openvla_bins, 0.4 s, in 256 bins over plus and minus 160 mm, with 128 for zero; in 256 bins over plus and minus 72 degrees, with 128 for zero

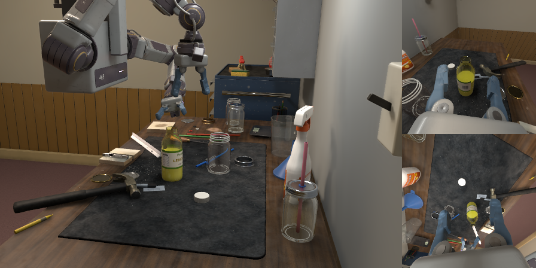R -26 -109 939, -2 96 28, -88 11 -45, 72. L -100 -69 1239, -1 47 -88, -97 20 11, 72. Base. Camera 483, 1 -96 -28

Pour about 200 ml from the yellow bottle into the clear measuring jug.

148 133 144 129 86 116 255 120 166 135 112 106 137 255 128 128 128
